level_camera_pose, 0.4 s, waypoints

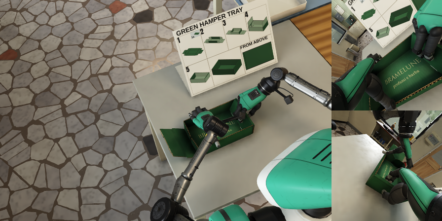R 163 1286 806, -17 98 -7, -90 -18 -39, 21, tips 16 36 122, 23 72 125, 7 72 124, -9 41 62, -21 39 56. L 13 1278 752, -1 100 0, 36 0 -93, 96, tips 15 36 106, 21 -130 107, 4 -131 108, -12 -131 105, -30 -124 85. Base. Camera 1327, -10 83 55, 99 12 0
R541821452483598493410482461021t500500500i500500500m500500500r500500500l500500500 L503819438499600500536500407096t500500500i500500500m500500500r500500500l500500500 B500500500

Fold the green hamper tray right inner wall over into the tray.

R541822452483598493410482461000t500509498i499490499m499493499r499501499l500501499 L503820438499600500536501407096t499497502i499502502m500501500l500499499
